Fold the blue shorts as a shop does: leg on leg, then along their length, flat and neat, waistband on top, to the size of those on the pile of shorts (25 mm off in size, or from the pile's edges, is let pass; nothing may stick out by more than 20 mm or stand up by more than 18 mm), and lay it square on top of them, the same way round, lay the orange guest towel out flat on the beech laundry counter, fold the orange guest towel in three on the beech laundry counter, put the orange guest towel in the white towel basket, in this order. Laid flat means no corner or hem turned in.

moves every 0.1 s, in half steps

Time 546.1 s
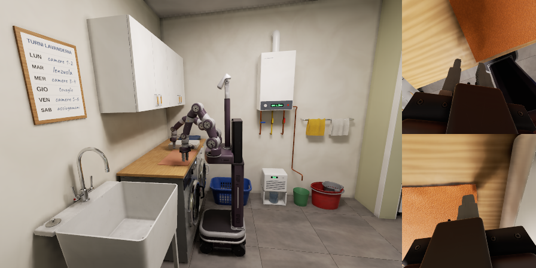C511 R416643767494600503502498600006e474550739 L459638641496600502570501572030e492520628

R513482474500502500504 L459490509503484505500
R519486461500504500500 L457494510503484505500
R526486450500504500505 L455498511503482505504
R529486437 L448498513503482505500
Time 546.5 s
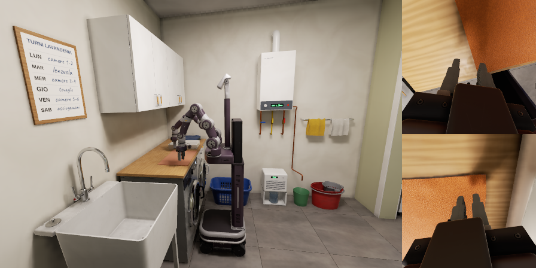C511 R420640760494600503504497600015e476543735 L450637643493600503560502580034e489521628

R534488429497502500505 L444500515503482505500
R538488419497502500500 L439500515503482505500
R540488413499504499505 L434500516503482505504
R543490407499504499500 L433502518503482505500
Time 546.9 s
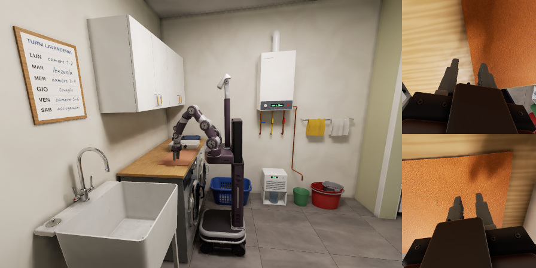C511 R427638744493600503506498600025e481535726 L437637647490599504549502587038e482525630

R544490403499502499505 L433502518503480505500
R545492398497502500500 L434502516503480505500
R545492398497504500505 L436500518505482507504
R545492398 L440502516505482507500
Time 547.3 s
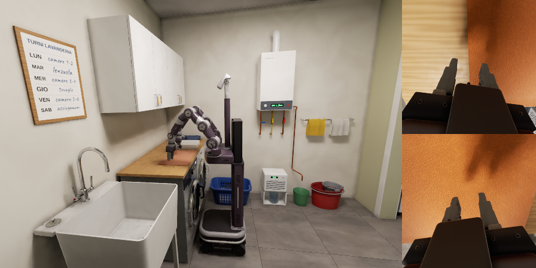C511 R436636724493600503509498600035e487528716 L423638651486599504537501593042e475530632

R542494398499502499505 L443502516502482507500
R538496400499502499500 L450502514502482507500
R537496404497504500505 L457502512503482505504
R533496412 L465502509503482505500
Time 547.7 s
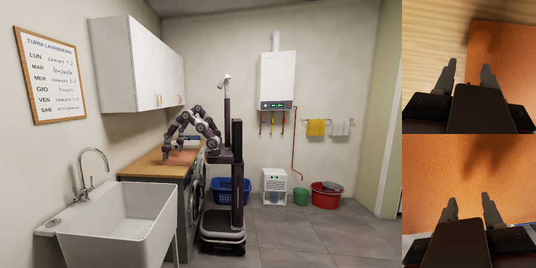C511 R444635704493600503511498599045e493524706 L412639654483598504524501597046e470535634

R529498416497502500500 L472502507503484505500
R524500422499502499500 L482504505502490504500
R523504424 L486504504
R521508425497502497500 L489504503
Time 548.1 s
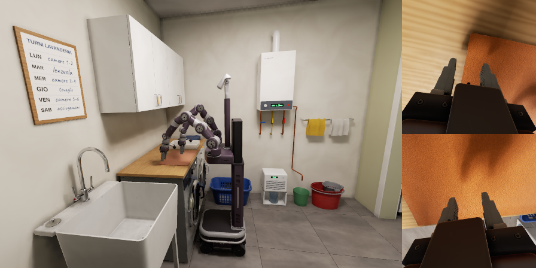C511 R449635687493600503513498599045e495524698 L407640655480598503516500599046e467538635

R521510422 L489504503
R518512422497502500500 L490506502
R517514421 L492508500
R517518424 L493508502
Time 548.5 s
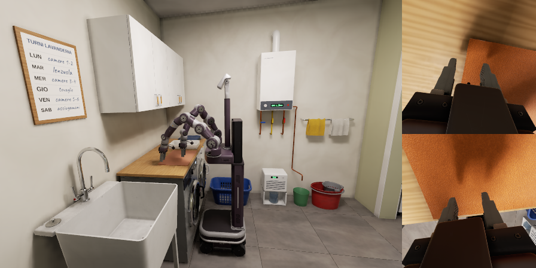C511 R452638672493600502514499599045e495526689 L404642655480598503516500599046e465540636

R516520425 L493506502
R514520430497502500500 L493506502
R515518433 L496508502
R514516440 L496506502
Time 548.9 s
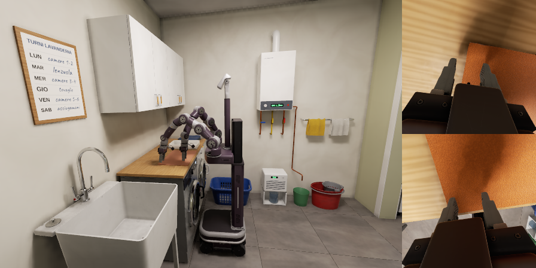C511 R455642657493600502515499599045e495530680 L402644655480598503516500599046e464542636

R513516447497502500500 L496504502
R510514456 L497504503
R508510464 L499504501
R506504478
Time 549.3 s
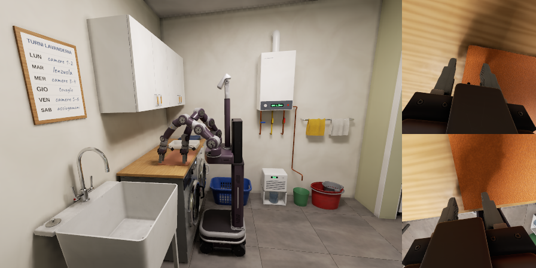C511 R457645647493600502516499599045e494533674 L401645656480598503517500599046e463543637

L501498501
hold
hold
hold
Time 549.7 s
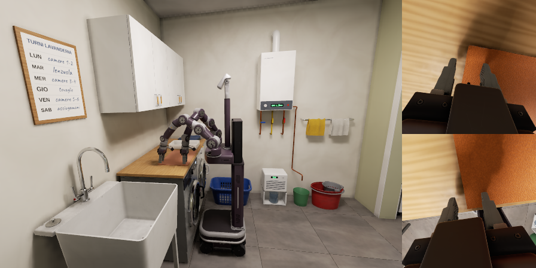C511 R457646646493600501516500599045e495533674 L401645656480598503517500599046e463543637

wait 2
R502500504
hold
L503498503
hold
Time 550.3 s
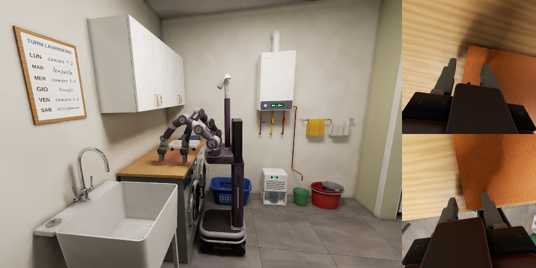C511 R457646647493600501516500599045e494533674 L401645656480598503516500599046e463543637

hold
R500504500 L501504501
R500510500500502500500 L500510503
R499514501 L500514503
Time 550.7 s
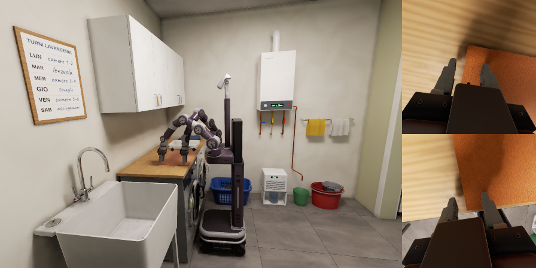C511 R457647647493600501516500599045e494534673 L401646656480598503516500599046e462544637

R499514501 L500514503
R499514501500500500500 L502514504
R500512500 L500512506501500501500
L500506503
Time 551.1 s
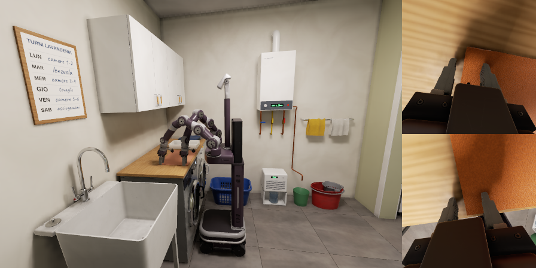C511 R456650647493600501517500599045e492536672 L401649657480598503516500599046e461546638

R501500501
hold
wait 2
R501500501 L501500501
R503502500 L501502501
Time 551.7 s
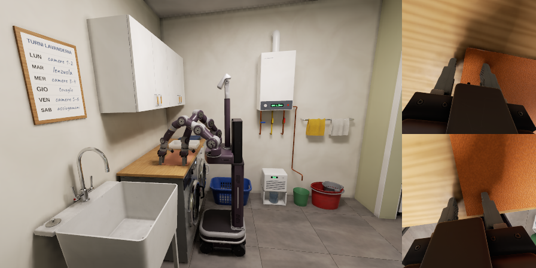C511 R456650647493600501517500599045e492537672 L401650657480598504516499599046e461546638

R503504500 L501504501
R501504501 L503504500
R501504501 L503504500
hold
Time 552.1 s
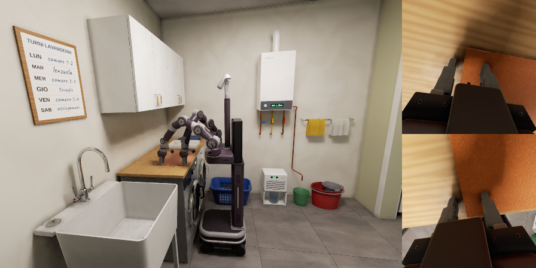C511 R456651647493600502517500599045e492537672 L401651657479598504516499599046e460547638

R501504501 L501504501
R501504501500500500495 L501504501499500501495
L503502500
R501502499
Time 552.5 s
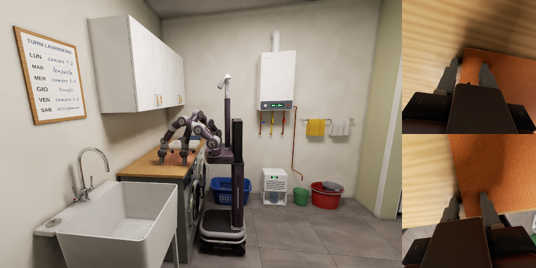C511 R456651647493600502517499599041e491537672 L401651657479598504516500599041e460547638

L501504499499500499500
R501504499497500500495 L501504499499500499494
R501502499
R501502499500500500494 L501504496500500500492
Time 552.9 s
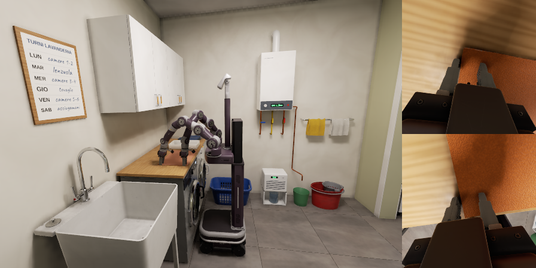C511 R456651647494600501517500599030e491537672 L401651657479598504516499599028e460547638

R500504497
R501504496499500501492 L501502496497500500496
R501502496 L501504496497500500500
R501502499499500501496 L503504497500500500494
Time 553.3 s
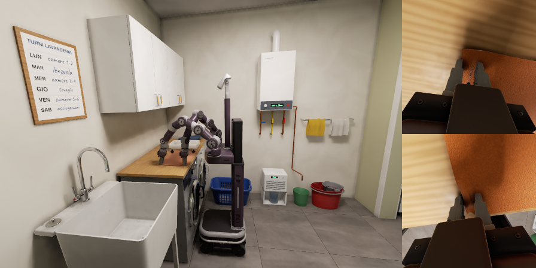C511 R456651646493600502517499599019e491537671 L401651656479598504516500599018e460547638

R501504499 L503504497500500500500
R501504496500500500494 L501504496500500500495
hold
R501502499499500499496 L501504496497500500496
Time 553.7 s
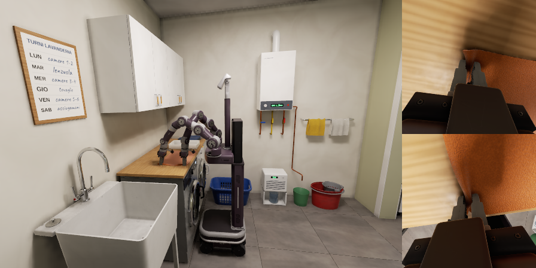C511 R456651646493600502516499599010e491538671 L401651656479598504516499599009e460547637

R501502499
R501504499499502501495 L503502497500500500495
R501504499499500501495 L503504497500500500495
R501504499500500500500
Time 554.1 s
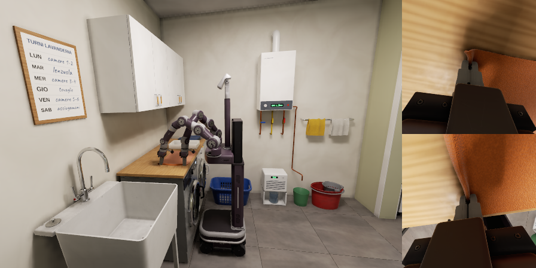C511 R456651645493600501516500599006e491538671 L401651656479598504516499599004e460547637

hold
R501502499
R501502499499500501490 L501502499500500500490
R501504499
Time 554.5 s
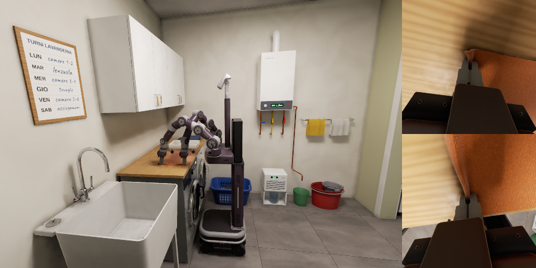C511 R456651645493600502516500599005e491538671 L401651655479598504516499599004e460547637

hold
L503504500
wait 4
L503502500
hold
hold
R501496501 L501496501
R503488503 L503488503
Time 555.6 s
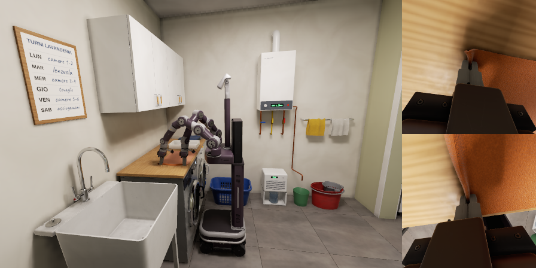C511 R456651645493600501516500599005e492537671 L401651656479598504516499599004e460547637

R503480505 L502480504
R505474507 L505472507
R503470508 L505468510
R503468511 L505468512
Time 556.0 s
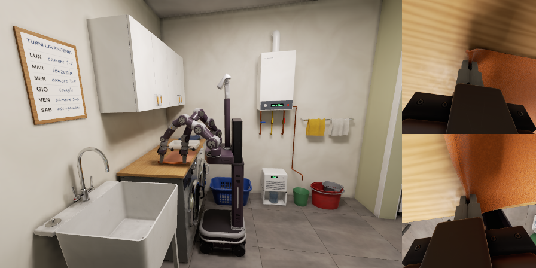C511 R456645647493600501517500599005e494534674 L401645657479598504516499599004e462544637

R504466517 L504466517
R505466521 L505466521
R506464527 L506462527
R506464532500500497500 L507462531
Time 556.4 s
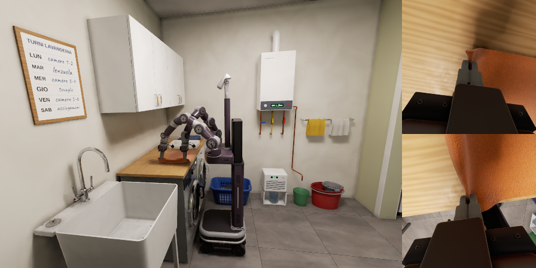C511 R457638651493600501516500599005e497529678 L402638661479598504516499599004e465541638

R508464536 L508464536
R511466542 L508466542
R510468546 L508468548
R510472552 L510470552
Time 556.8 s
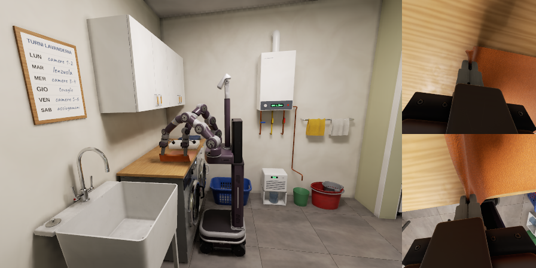C511 R459632660494600501516500599005e501524685 L403631670479598504516500599004e468539642

R510476557 L512476556
R512480559501502499500 L512480559499500501500
R512486562 L512484562
R512490564e510482531 L513488563
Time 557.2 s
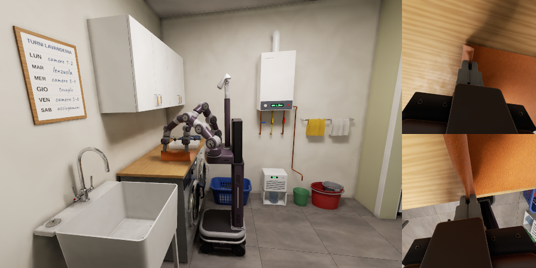C511 R461628673495600501517500599005e505520693 L405628683479598503516501599004e470540648

R512496564 L512496564
R512502564501500499500 L512500564
R513508563 L512508562
R512512559 L512512559
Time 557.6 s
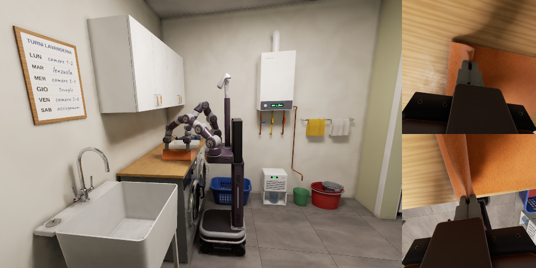C511 R463629686496600500517500599005e507517699 L407628696479598503516501599004e470544655

R512518556 L512518556501500501500
R509522553500500500500 L512520553
R508524548 L508524548
R510528543 L510528543
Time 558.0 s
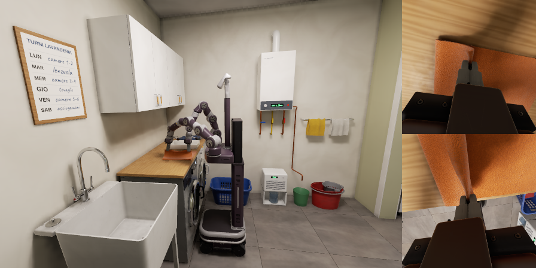C511 R465634697496600500517501599005e505518703 L409634707479598503516501599004e470551662

R509530538501500499500 L508530536
R506532532 L507530531
R504532525 L506530524
R505530521 L505530521
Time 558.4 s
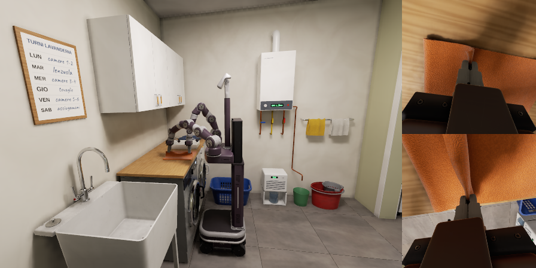C511 R466641704497600500516501599005e500520706 L410640714479598503516501599004e469558667

R507530517 L504528517
R505528512 L503526511
R503524508 L505526507
R502522504 L503522505
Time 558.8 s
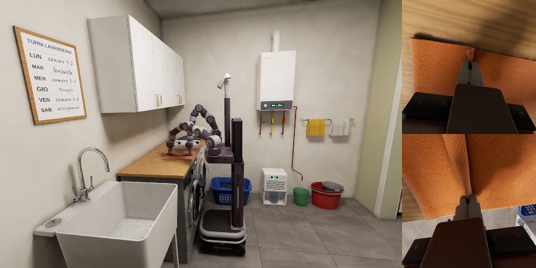C511 R466647706497600500516500599005e494524707 L411646716478598503516501599004e469564669

R500518503 L503518503
R501516501 L501514501
R503508500 L501508499
hold
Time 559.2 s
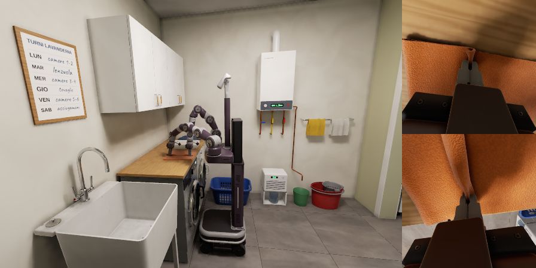C511 R466649707497600500516500599005e491526707 L411649717478598503516500599004e468566670

hold
hold
R503500500500502500510 L503500500500500500510
R503498503500502500512 L503498503500500500513
R503496505 L503496505
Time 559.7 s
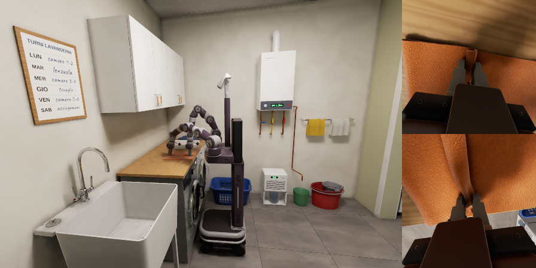C511 R466649707497600500517500599017e492526708 L411649717479598503516501599017e468566670

R502496507500500500509 L503494505500500500509
R502496507 L502494507
R503496508 L503494508501500501500
R503496511501500499500 L505496512504500501500
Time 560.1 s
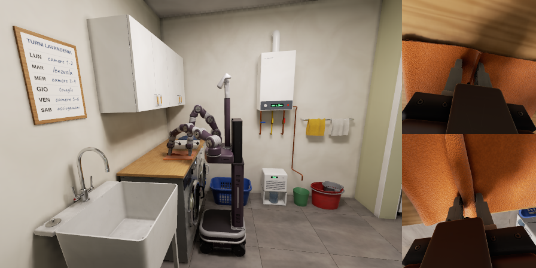C511 R467649709497600500517501599026e492525709 L411648719478598503516500599026e469567671

R505498515504500498500 L505496518507500501500
R505498518504500498500 L506498524509500502500
R505498521504500498500 L507498525509500502500
R506498524504500498500 L509498526510500501500
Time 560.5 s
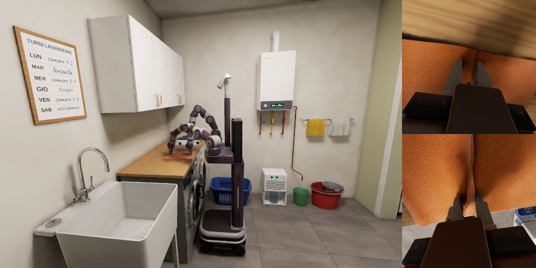C511 R467649713498600502517498599026e492525711 L412648724477597508516496599026e470568672

R506498527504500498500 L506496527510500501500
R504498525504500498500 L505496521509500502500
R504496522504500498500 L504494514509500502500
R505488521 L506486508509500502500
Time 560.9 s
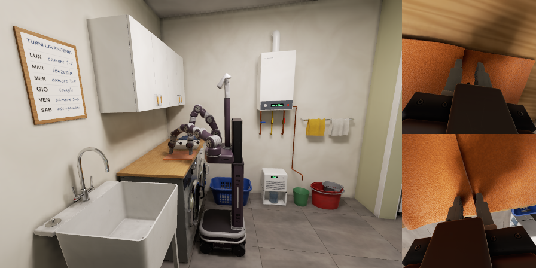C511 R468649719499600504517496598026e492525713 L413648729476596514516489598026e470568673

R507478519501500499503 L508478500504500504503
R508466521 L513466498503500505500
R505458521499500499500 L513460498503498505500
R504460517 L513460498
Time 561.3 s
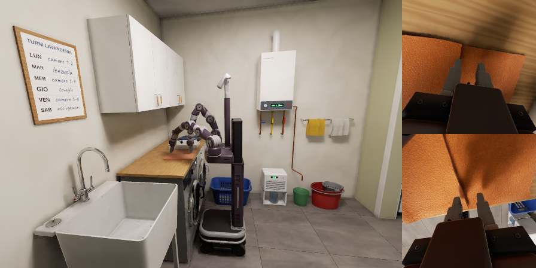C511 R469642723500600504517496598029e498522716 L415642729473595517516487598029e473561671

R502466513499500499500 L511466497502500504500
R502480507 L508482497
L503492497
hold
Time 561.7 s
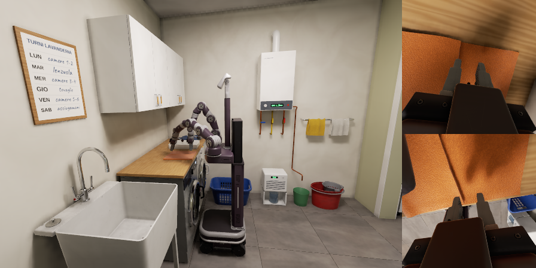C511 R469638725500600503517497599029e502519716 L416638729471594518516487598029e475557671

hold
hold
hold
R503498497 L503496497
R503498494
